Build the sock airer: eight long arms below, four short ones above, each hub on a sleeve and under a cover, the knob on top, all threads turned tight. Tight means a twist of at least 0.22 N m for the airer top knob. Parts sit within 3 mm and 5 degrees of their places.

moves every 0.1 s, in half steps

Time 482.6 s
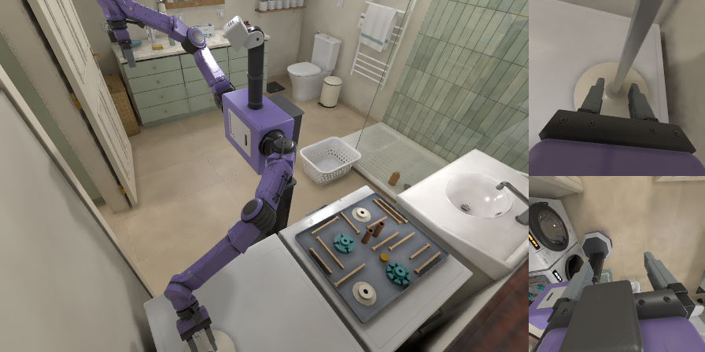C545 R359611532500600500446500584094e421599570 L465739293542562434416500446044e502665373

L518524473
L510514484500500500500
L506506490
hold
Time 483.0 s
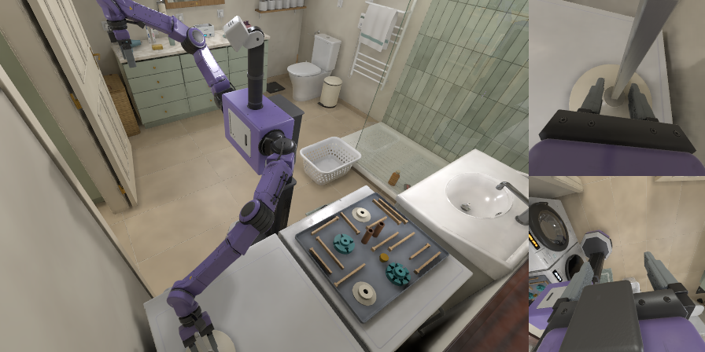C545 R359611532500600500446500584094e421599570 L467742290542562434416500446044e500667374

L502500499500500500460
L500500500500500500460
L500500500500500500464
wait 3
L504498504
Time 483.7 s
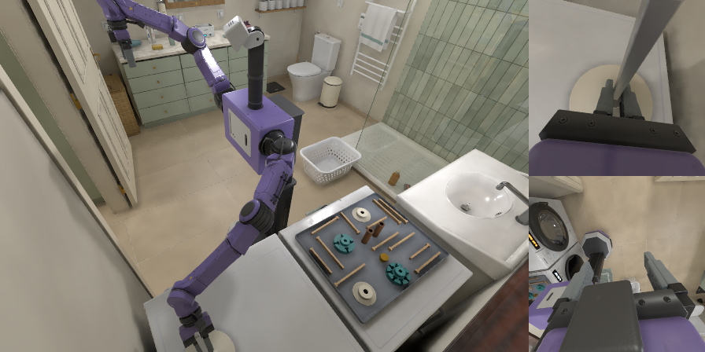C545 R359611532500600500446500584094e421599570 L467742290542562434416500446016e500668374

L513496512
L523496524
L536496536e558476482
L554496553
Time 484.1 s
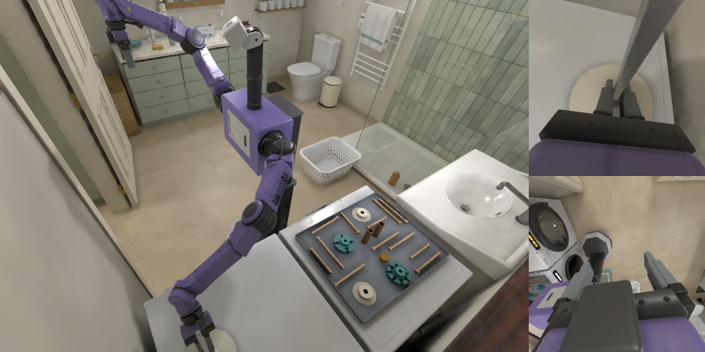C545 R358611531500600500446500584094e421599570 L468742291542562433415500447016e504665372

L566496563
L575496568
L580496574
L583498575e593482493
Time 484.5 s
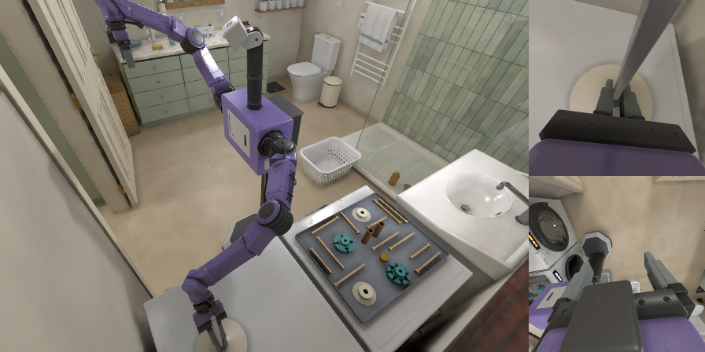C545 R359611531500600500446500584094e421599570 L477742300541562433415500448016e517660369

L583498577e593490498
L581498576
L583498577
L581498576
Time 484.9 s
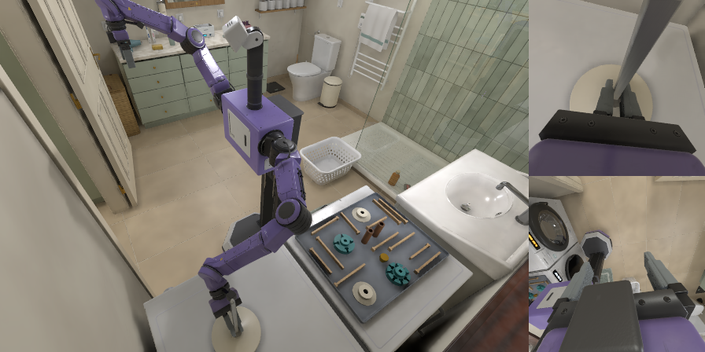C545 R359611531500600500446500584094e421599570 L488742311541562433415500447016e531658369

L582498577
L583498579
L582498577
L580498578
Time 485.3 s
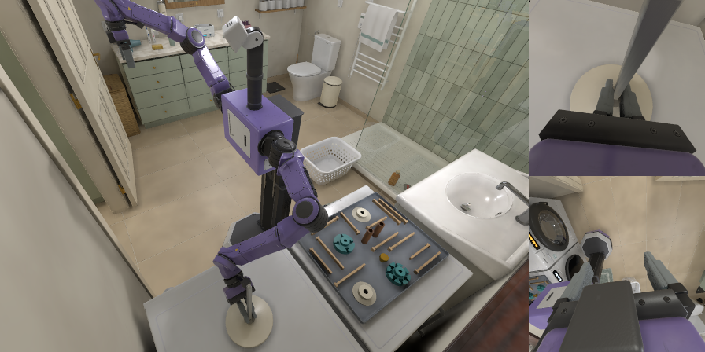C545 R359611531500600500446500584094e421599569 L499742321542562433415500447017e544659371

L580498578
L577498577
L580498578
L579498577
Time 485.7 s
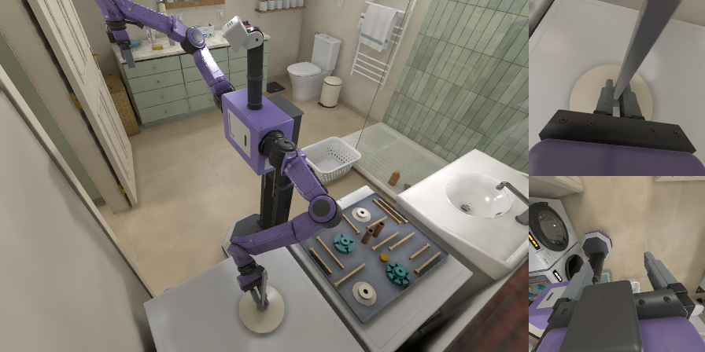C545 R359611531500600500446500584094e421599570 L510742331542562433415500447017e557661377

L579498577
L572498571498498501500e572508549
L563498562
L550500551
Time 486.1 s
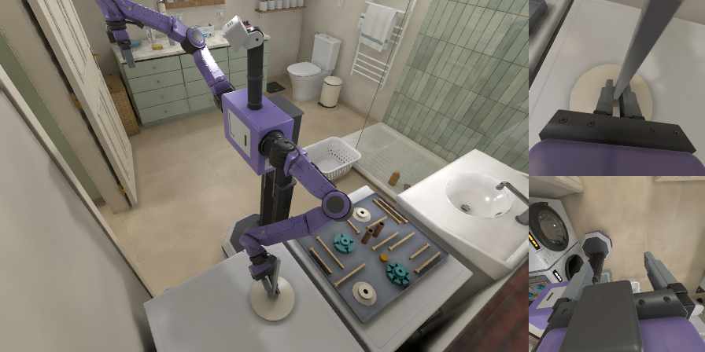C545 R359611531500600500446500584094e421599570 L520742341541562433415500447016e568662384

L540498538
L527498527
hold
hold
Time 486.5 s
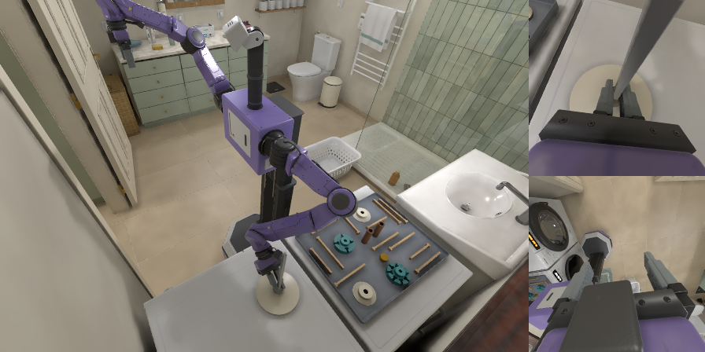C545 R359611531500600500446500584094e421599570 L524742345541561433415499447016e572663387

hold
hold
L507500505500498500528
L504500504500500500500
hold
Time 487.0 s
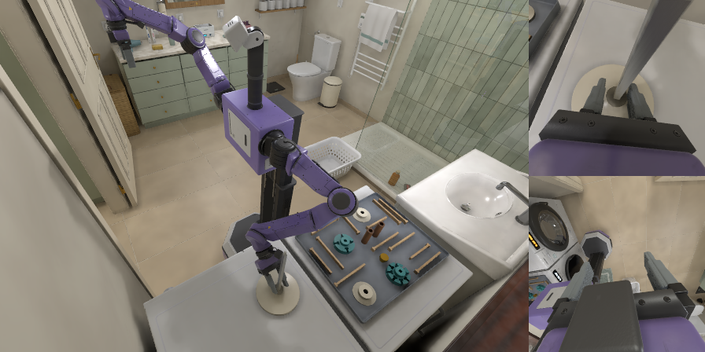C545 R359611532500600500446500584094e421599570 L525742346542562433415500447044e573663387

L497500499
L491496505
R497500499 L485488514
L477476530
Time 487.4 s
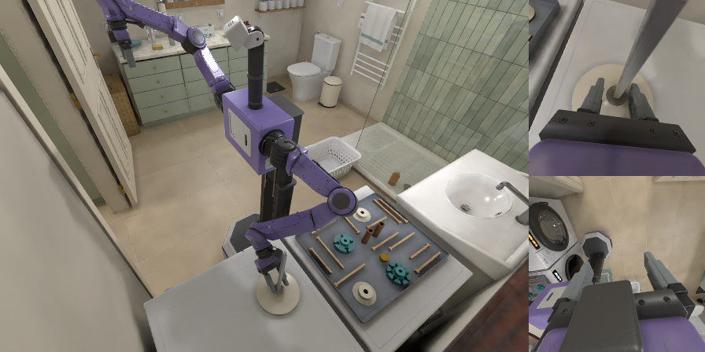C545 R359611532500600500446500584094e421599570 L524741346542562433415499447044e572663387

L471466544500498500500
L472464550502496499500
L479468551502492499514
R499500498 L497474555505480502500
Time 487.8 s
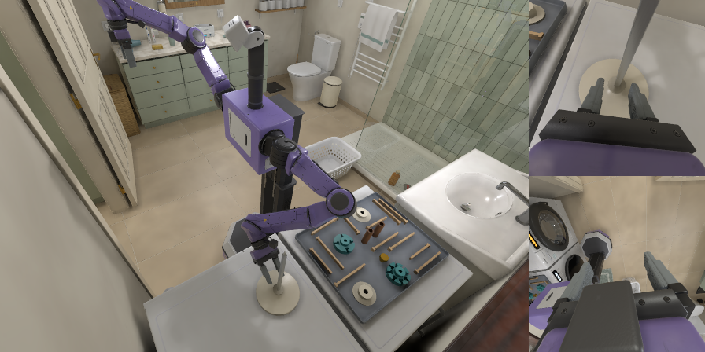C545 R359611532500600500446500584094e421599570 L520736354543562434416500446056e570663385

L516478563507464505500
R501500497 L539480577512442510500
L555480587513420513500
L566482586513404516500
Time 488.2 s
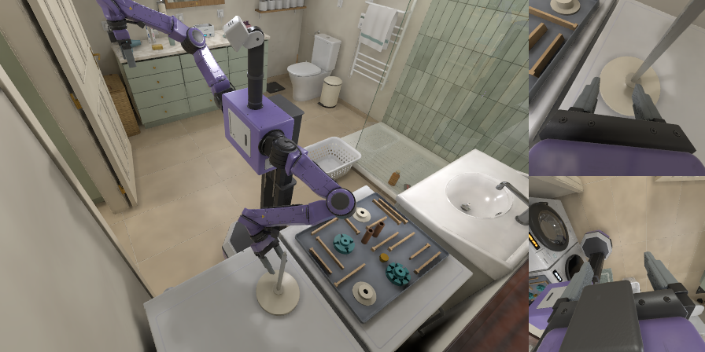C545 R359611532500600500446500584094e421599570 L524733364554567450433499426058e571663386

L567484578511394517500
R500500500 L559486564507398514500
L549488549505408511500
L537490533504430507500e518478518
